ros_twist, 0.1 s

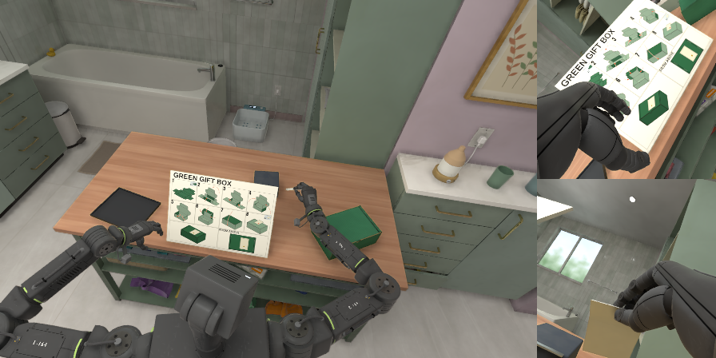R 646 -316 198, 82 32 -48, 53 -9 84, 0, tips 12 35 104, 20 43 105, 5 45 105, -9 36 47, -18 35 43. L 443 221 172, 19 -18 -97, -72 64 -26, 51, tips 13 -7 104, 18 -71 105, 3 -71 106, -11 -72 103, -23 -74 92. Base. Camera -173 -53 1074, 70 -12 -70, -10 -99 8

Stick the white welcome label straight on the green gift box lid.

right_twist: {linear: {x: 0.000, y: 0.000, z: 0.000}, angular: {x: 0.00, y: 0.00, z: 0.00}}
right_gripper: {position: 0.000}
right_thumb: {thumb_x: 0.000, thumb_y: 0.000, thumb_z: 0.000}
right_index: {index_x: 0.000, index_y: 0.000, index_z: 0.000}
right_middle: {middle_x: 0.000, middle_y: 0.000, middle_z: 0.000}
right_ring: {ring_x: 0.000, ring_y: 0.000, ring_z: 0.000}
right_little: {little_x: 0.000, little_y: 0.000, little_z: 0.000}
left_twist: {linear: {x: 0.000, y: 0.000, z: 0.000}, angular: {x: 0.00, y: 0.00, z: 0.00}}
left_gripper: {position: 0.051}
left_thumb: {thumb_x: 0.000, thumb_y: 0.000, thumb_z: 0.000}
left_index: {index_x: 0.000, index_y: 0.000, index_z: 0.000}
left_middle: {middle_x: 0.000, middle_y: 0.000, middle_z: 0.000}
left_ring: {ring_x: 0.000, ring_y: 0.000, ring_z: 0.000}
left_little: {little_x: 0.000, little_y: 0.000, little_z: 0.000}
cmd_vel: {linear: {x: 0.000, y: 0.000}, angular: {z: 0.00}}
